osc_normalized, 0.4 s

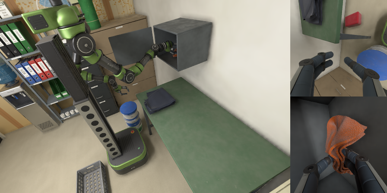R 805 -13 447, 81 0 -59, -59 0 -81, 6, tips 0 -15 147, 12 9 150, -12 8 150. L 262 207 66, 70 0 -72, -72 0 -70, 27, tips 0 22 146, 12 -21 147, -12 -21 146. Base. Camera 174 -1041 935, 17 76 -63, 92 -36 -18

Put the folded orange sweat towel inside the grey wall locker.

[-0.118, 0.017, -0.086, 0.002, 0.115, 0.000, 1.00, 0.000, 0.000, 0.000, 0.000, 0.000, 0.000, 0.000, 0.000, 0.000, 0.000, 0.000, 0.000, 0.000, 0.000, 0.000, 0.58, 0.000, 0.000, 0.000, 0.000, 0.000, 0.000, 0.000, 0.000, 0.000, 0.000, 0.000, 0.000]
